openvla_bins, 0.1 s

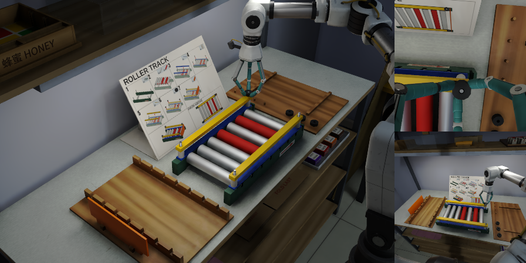R 188 -143 1628, 1 79 61, 91 -26 32, 20, tips 0 -15 197, 15 10 199, -16 4 198. Base. Camera 1815, -1 -79 -61

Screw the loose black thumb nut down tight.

128 128 127 128 163 155 87 128 128 128 129 128 129 129 130 128 128 128 128
